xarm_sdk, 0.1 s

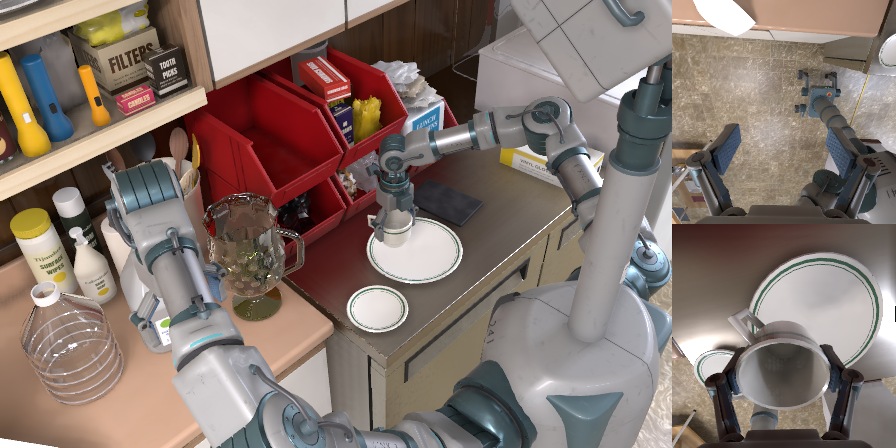R 559 -230 105, -1 0 -100, -19 -98 0, 79. L 366 400 478, 0 -1 -100, 0 -100 1, 96. Base. Camera -220 630 1158, 56 -49 -66, -69 -72 -5
right.set_servo_cartesian([558.6, -230.1, 104.6, 179.7, 0.4, -10.8])
right.set_gripper_position(703)
left.set_servo_cartesian([365.5, 399.7, 478.1, 179.6, -0.2, 0.1])
left.set_gripper_position(850)
base.move(0.0, 0.0, 0.0)

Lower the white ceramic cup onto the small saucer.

right.set_servo_cartesian([558.5, -231.3, 105.2, 179.9, 0.4, -10.8])
right.set_gripper_position(602)
left.set_servo_cartesian([365.4, 398.1, 478.7, 179.8, -0.2, 0.1])
base.move(0.7, 42.7, -0.1)
